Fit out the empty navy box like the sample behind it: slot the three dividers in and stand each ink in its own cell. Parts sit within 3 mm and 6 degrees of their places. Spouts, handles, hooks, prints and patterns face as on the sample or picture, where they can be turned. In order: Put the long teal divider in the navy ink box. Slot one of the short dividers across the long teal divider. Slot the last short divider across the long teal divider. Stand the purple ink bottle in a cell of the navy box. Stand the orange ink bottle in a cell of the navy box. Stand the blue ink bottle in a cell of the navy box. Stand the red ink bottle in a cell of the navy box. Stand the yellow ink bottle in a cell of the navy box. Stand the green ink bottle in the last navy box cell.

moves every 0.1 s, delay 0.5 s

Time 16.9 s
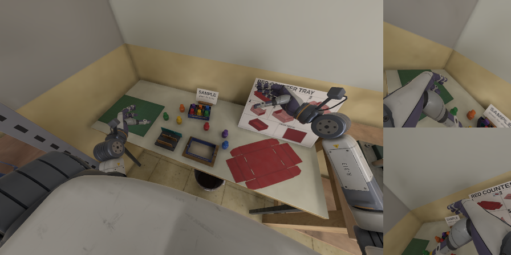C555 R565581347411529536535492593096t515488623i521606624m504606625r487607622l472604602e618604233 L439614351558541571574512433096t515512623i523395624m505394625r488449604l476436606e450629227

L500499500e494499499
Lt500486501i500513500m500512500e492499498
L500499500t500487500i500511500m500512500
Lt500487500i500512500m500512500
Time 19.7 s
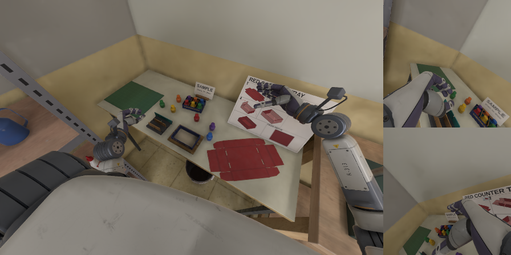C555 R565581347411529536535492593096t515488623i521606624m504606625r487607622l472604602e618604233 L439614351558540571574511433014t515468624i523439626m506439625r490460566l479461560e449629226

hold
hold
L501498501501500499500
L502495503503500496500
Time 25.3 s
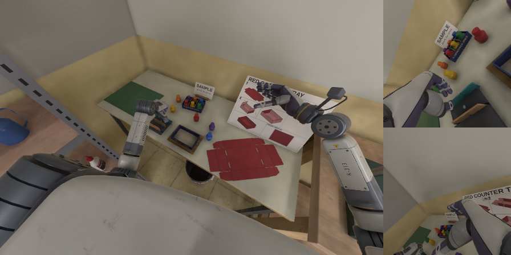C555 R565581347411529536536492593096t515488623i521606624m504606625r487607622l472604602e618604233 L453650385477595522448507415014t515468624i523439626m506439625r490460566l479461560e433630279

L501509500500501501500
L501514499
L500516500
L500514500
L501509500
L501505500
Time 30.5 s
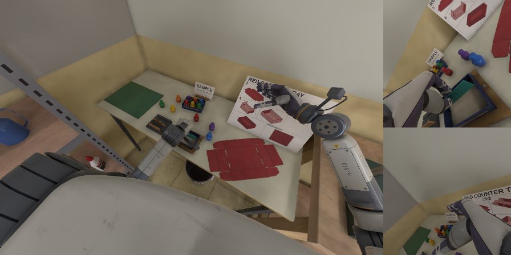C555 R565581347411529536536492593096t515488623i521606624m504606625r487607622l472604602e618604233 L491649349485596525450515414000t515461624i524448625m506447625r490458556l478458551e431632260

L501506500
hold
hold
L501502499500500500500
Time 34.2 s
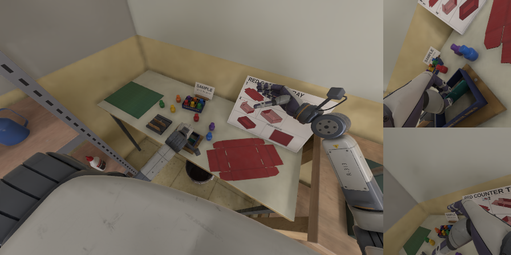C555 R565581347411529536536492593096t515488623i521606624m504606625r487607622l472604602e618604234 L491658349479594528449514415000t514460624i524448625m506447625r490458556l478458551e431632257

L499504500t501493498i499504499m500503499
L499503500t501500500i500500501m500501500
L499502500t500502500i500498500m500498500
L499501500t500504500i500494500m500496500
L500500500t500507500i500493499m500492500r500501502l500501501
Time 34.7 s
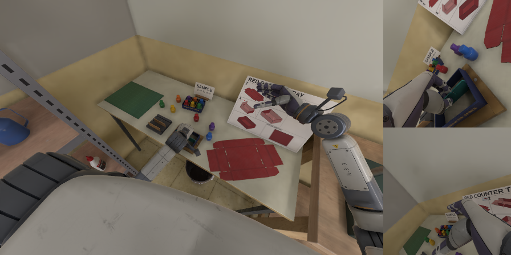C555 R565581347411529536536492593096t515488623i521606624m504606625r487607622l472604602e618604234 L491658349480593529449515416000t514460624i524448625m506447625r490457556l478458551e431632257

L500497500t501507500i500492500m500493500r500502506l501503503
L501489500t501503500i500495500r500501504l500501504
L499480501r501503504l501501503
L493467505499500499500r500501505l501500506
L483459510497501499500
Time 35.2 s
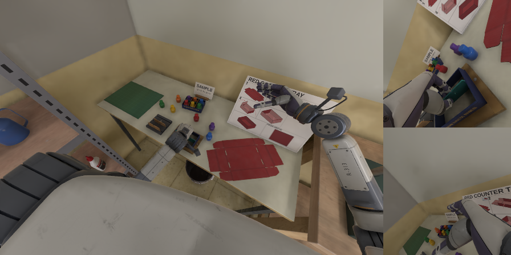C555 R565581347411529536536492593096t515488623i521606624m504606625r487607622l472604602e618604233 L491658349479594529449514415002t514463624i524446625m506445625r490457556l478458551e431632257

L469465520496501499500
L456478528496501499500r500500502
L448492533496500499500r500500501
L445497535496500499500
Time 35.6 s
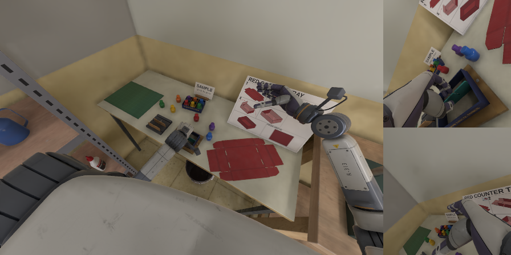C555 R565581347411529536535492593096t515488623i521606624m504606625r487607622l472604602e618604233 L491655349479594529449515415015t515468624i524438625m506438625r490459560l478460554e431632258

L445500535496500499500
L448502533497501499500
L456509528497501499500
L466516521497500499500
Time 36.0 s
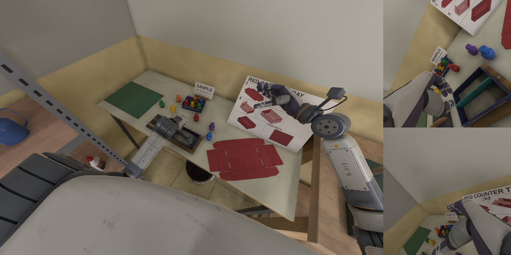C555 R565581347411529536536492593096t515488623i521606624m504606625r487607622l472604602e617604233 L478642357481595524448511415015t515468624i524438625m506438625r490460566l479461559e422629269

L479518513498500499500
L490516506
L497510501
L500505500500500500500
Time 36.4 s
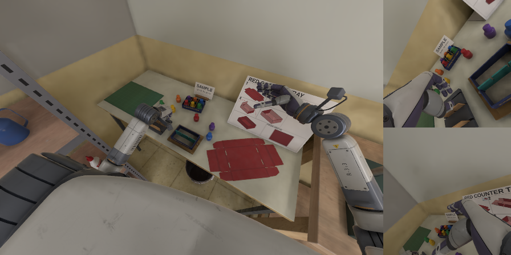C555 R565581347411529536536492593096t515488623i521606624m504606625r487607622l472604602e618604233 L460642368482596520448508415015t515468624i524438625m506438625r490460566l479461559e413624274

hold
hold
hold
L499504500
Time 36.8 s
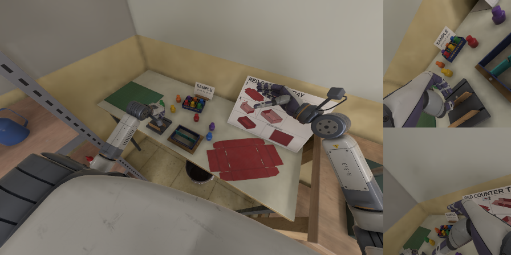C555 R565581347411529536536492593096t515488623i521606624m504606625r487607622l472604602e618604233 L450648374484597517447506415015t515468624i524438625m506438625r490460566l479461559e408622275

L498509501
L498514501
L500515501
L500514500
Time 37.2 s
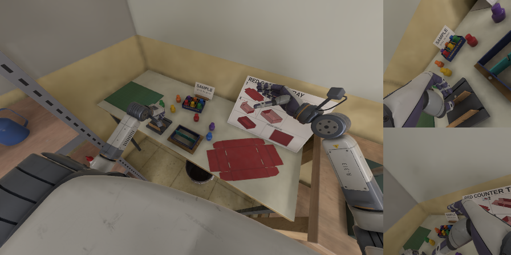C555 R565581347411529536536492593096t515488623i521606624m504606625r487607622l472604602e618604233 L450649374484597517447506415015t515468624i524438625m506438625r490460566l479461559e408622275

L500510500
hold
L500502500
hold
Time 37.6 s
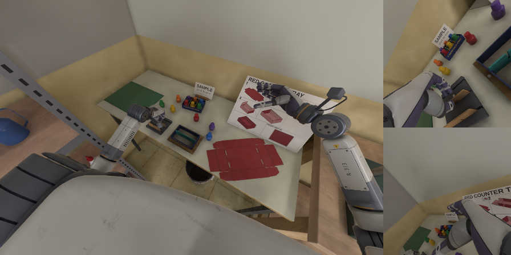C555 R565581347411529536536492593096t515488623i521606624m504606625r487607622l472604602e618604233 L450653374484597517447506415015t515468624i524438625m506438625r490460566l479461559e409622274

hold
hold
Lt500497500i500505500m500504500
hold
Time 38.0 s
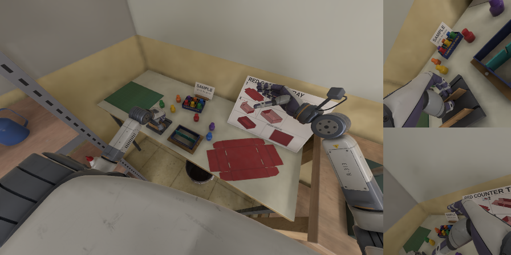C555 R565581347411529536535492593096t515488623i521606624m504606625r487607622l472604602e618604233 L450656374484597517447506415015t515468624i524438625m506438625r490460566l479461559e409623273

Li500505500m500505500
Lt500497500i500505500m500505500
Li500505500m500505500
Lt500497501i500505500m500505500
Lt500497501i500504500m500505500
Lt500499500m500501500
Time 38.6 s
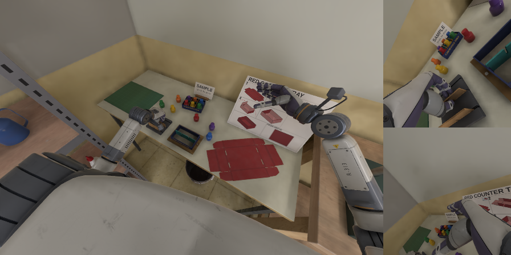C555 R565581347411529536536492593096t515488623i521606624m504606625r487607622l472604602e618604233 L450656374484597517447506415010t515466624i524441625m506441625r490460566l479461559e409623273

Lt500495498i499503499m500502499
Lt501489495i498505497m500504497r500500497l500500497
Lt501486495i498506497m500506497
Lr500500497
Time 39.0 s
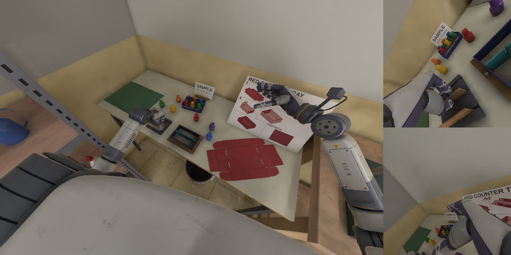C555 R565581347411529536536492593096t515488623i521606624m504606625r487607622l472604602e618604233 L450656374484597517447506415002t515463624i524447626m506446625r490460566l479461559e409623273

L500496500t501487495i498507497m499506497r500500497l501499498
L501491500l501499498
L500481500500501500500r500500497l501499498
L500473500500503500500r500499497l500500498
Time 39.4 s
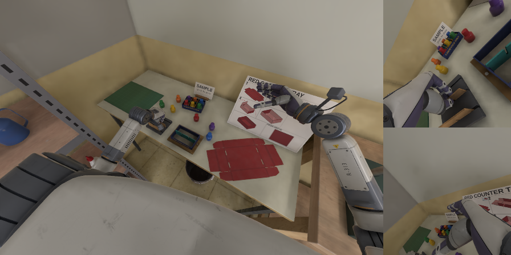C555 R565581347411529536536492593096t515488623i521606624m504606625r487607622l472604602e618604233 L450656374484597517447506415000t515462624i524448626m506448625r490460565l479461559e409623273

L502468499500508500500
L506471496499514499500t502487496i498507498r500499497l500500498
L512477492499519499500
L517483489498521499500
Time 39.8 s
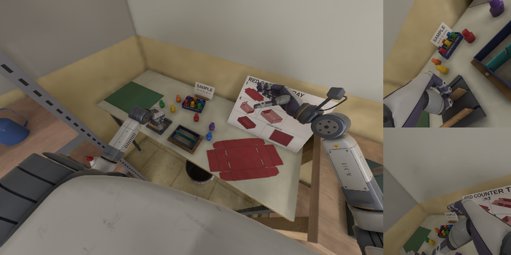C555 R565581347411529536535492593096t515488623i521606624m504606625r487607622l472604602e618604233 L450655374484597517447506415000t515461624i524448625m506448625r490460561l479460555e409622273

L521490487498521499500r500499499l500499499
L523494486499521499500
L523498485499521499500e496495506
L523499485499522499500r499499499l500499499e499497507
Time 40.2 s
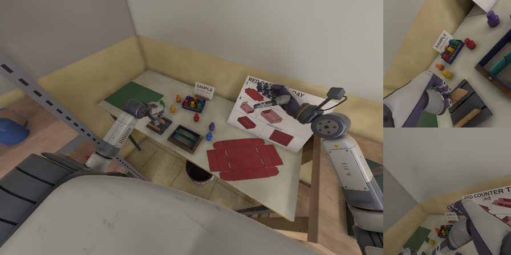C555 R565581347411529536535492593096t515488623i521606624m504606625r487607622l472604602e618604233 L451644374486597519440506421000t515461624i524448625m506448625r490459558l479460553e404619277

L523500485498521499500e500497509
L523500485499521499500
L524500485498521499500
L524500485498521499500
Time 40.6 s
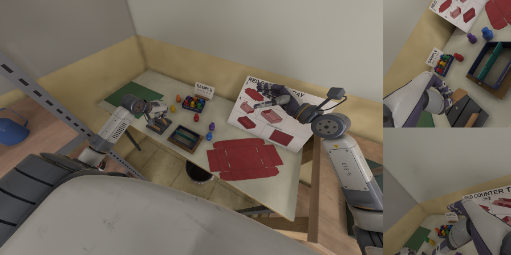C555 R565581347411529536536492593096t515488623i521606624m504606625r487607622l472604602e618604233 L458639369492598520420506440000t515461624i523448626m506448625r490459557l478459552e399614281

L524500486498521499500
L523500486499521499500
L523500486499521498500
L523500485499521499500
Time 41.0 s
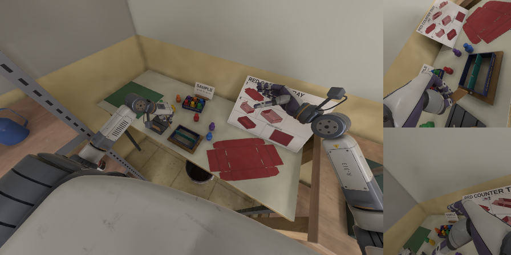C555 R565581347411529536535492593096t515488623i521606624m504606625r487607622l472604602e618604233 L468639363498598520407506464000t515461624i523448626m506448625r490458556l478458551e399612284

L524500485499521499500
L524501485499521499500
L524502486498521499500
L523503486498521499500
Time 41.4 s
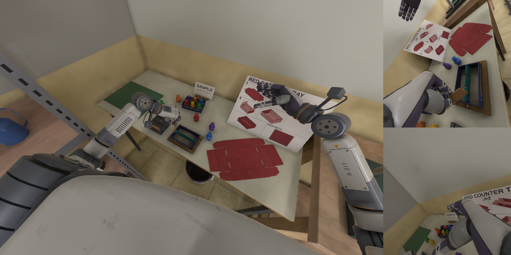C555 R565581347411529536536492593096t515488623i521606624m504606625r487607622l472604602e618604233 L477639358505598518401506491000t515461624i523448626m506448625r490458556l478458551e401611289

L521505488498520499500
L517508490499517499500
L512509493499513499500
L506509496500509500500
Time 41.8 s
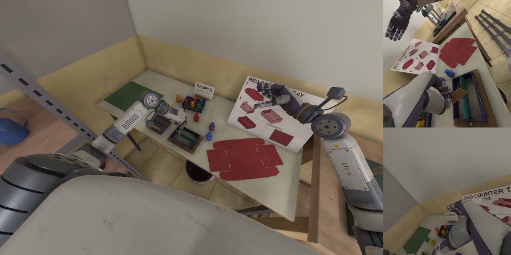C555 R565581347411529536536492593096t515488623i521606624m504606625r487607622l472604602e618604233 L487639351511598514403508522000t515461624i523448626m506448625r490458556l478458551e407612296

L502506499500505500500
L500503500
hold
hold
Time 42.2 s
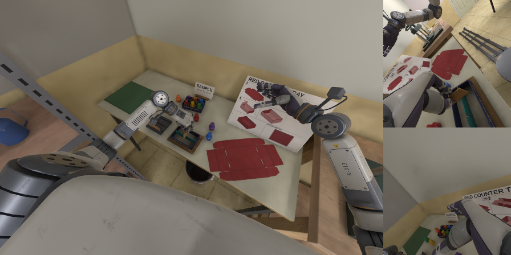C555 R565581347411529536536492593096t515488623i521606624m504606625r487607622l472604602e618604233 L494641347515598509411509544000t515461624i523448626m506448625r490458556l478458551e412612300

hold
hold
L500501500499501501500
L500503500
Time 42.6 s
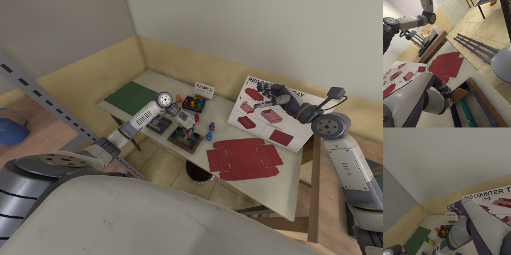C555 R565581347411529536536492593096t515488623i521606624m504606625r487607622l472604602e618604233 L496643346516598508415510551000t515461624i523448626m506448625r490458556l478458551e414613301

L500504499499501501500
L500505499499501501500
L500506499
L500506500
L499506500
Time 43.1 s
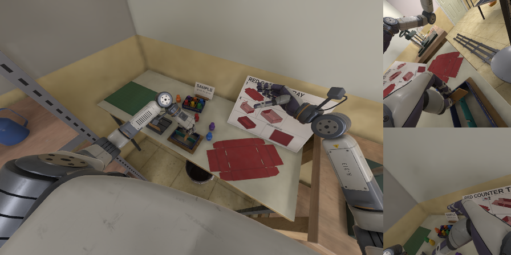C555 R565581347411529536536492593096t515488623i521606624m504606625r487607622l472604602e618604233 L496644346515599507415509552000t515461624i523448626m506448625r490458556l478458551e415613301

L499506500
L500507501
L501507502501500499500
L500509500503500498500
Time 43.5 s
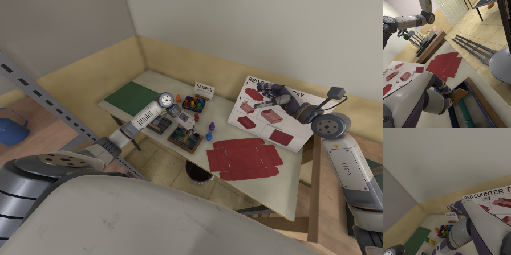C555 R565581347411529536536492593096t515488623i521606624m504606625r487607622l472604602e618604233 L496646346514599506415509552000t515461624i523448626m506448625r490458556l478458551e415613302

L498510498505500497500
L498512497506500497500
L498513497505500497500
L499511499
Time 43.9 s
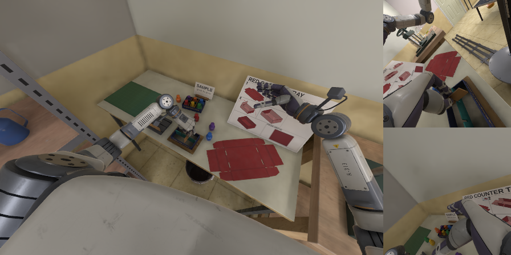C555 R565581347411529536535492593096t515488623i521606624m504606625r487607622l472604602e618604234 L496648346514599506415509552000t515461624i523448626m506448625r490458556l478458551e415613301

hold
hold
hold
hold
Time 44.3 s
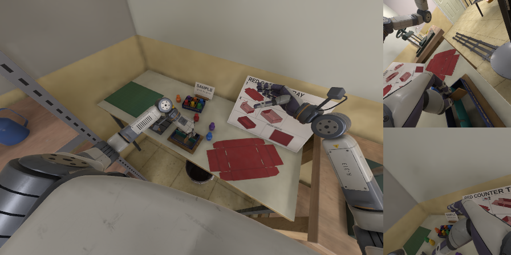C555 R565581347411529536535492593096t515488623i521606624m504606625r487607622l472604602e618604234 L496651346518598512416509553000t515461624i523448626m506448625r490458556l478458551e414614298

L500502501t500494498i499504499m500503499
Lt500501500i500501500m500501500
L500501501t500502500i500498500m500498500
L500500500t500504500i500495500m500496500
Lt500508500i501490499m500491499r500501502l500501501
L501499500499499500500t500509500i500490499r500502506l501502505
L502494501498492502500t500509500i500494499m500495500r500501505l500501503e502502498
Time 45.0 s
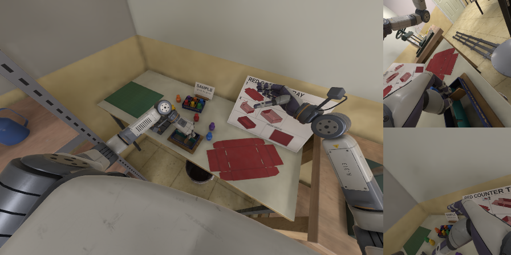C555 R565581347411529536536492593096t515488623i521606624m504606625r487607622l472604602e618604234 L495652345519597513416509553000t515461624i523448626m506447625r490458556l478458551e413615297

L503490502497485505500t500507501i500499500l501502505e502503497
L504489502496480506500t500499501r500500502l500500503
L505491502495479506500t500496500l500500502
L507494502495479506500t500495500r500500502l500500502
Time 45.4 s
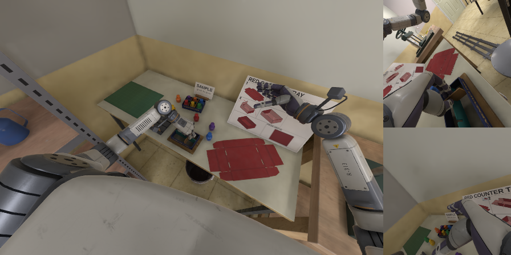C555 R565581347411529536535492593096t515488623i521606624m504606625r487607622l472604602e618604233 L495652345519597513416509553009t515466624i524441626m506441625r490458557l478458551e413615296

L507496503495479506500r500500502
L508497503496479507500
L508499504496479507500r500500502l501500501
L508501504496479506500r500500502
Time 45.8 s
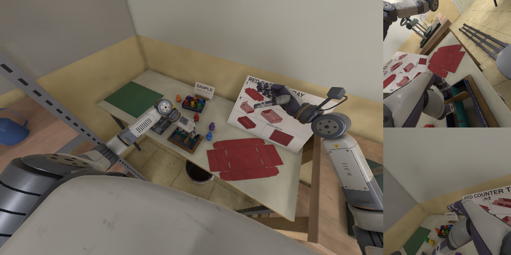C555 R565581347411529536535492593096t515488623i521606624m504606625r487607622l472604602e618604233 L496649346511599512407506536019t515472625i524438625m506438625r490459562l478460557e413616296

L507503504495479506500
L505505502495479506500l500501501
L503506502496480506500
L501510500498487504500
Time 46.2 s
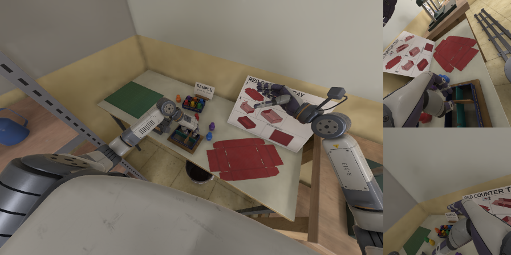C555 R565581347411529536535492593096t515488623i521606624m504606625r487607622l472604602e618604233 L498648347499600507400499508015t515468624i524438625m506438625r490459564l478460558e416617296

L500513500499494502500
L500517499l501500500
L499517500
L499514500
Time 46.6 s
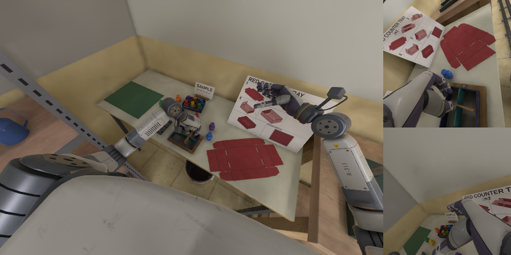C555 R565581347411529536536492593096t515488623i521606624m504606625r487607622l472604602e618604233 L500649348491600499402491481015t515468624i524438625m506438625r490460566l478461559e420619296

hold
L499510499
hold
hold
